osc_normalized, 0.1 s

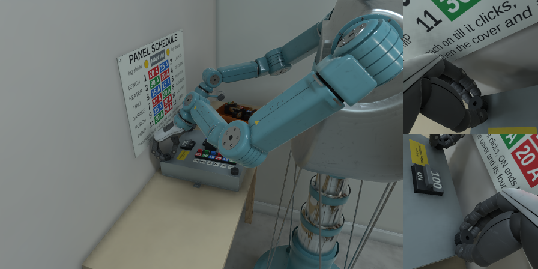R 551 -102 75, 4 0 -100, 71 70 2, 18, tips 14 30 124, 24 62 125, 6 64 125. L 550 110 76, 4 0 -100, -86 -50 -4, 18, tips 16 -29 124, 23 -63 125, 7 -62 125. Base. Camera 137 806 631, 32 -80 -51, -94 -35 -3

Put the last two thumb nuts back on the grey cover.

[0.000, 0.000, 0.000, 0.000, 0.000, 0.000, 0.94, -0.003, -0.023, 0.008, -0.004, 0.012, 0.000, 0.002, 0.010, 0.003, 0.000, 0.000, 0.000, 0.000, 0.000, 0.000, 0.94, -0.003, 0.021, 0.004, 0.002, -0.011, 0.002, 0.001, -0.013, 0.006, 0.000, 0.000, 0.000]
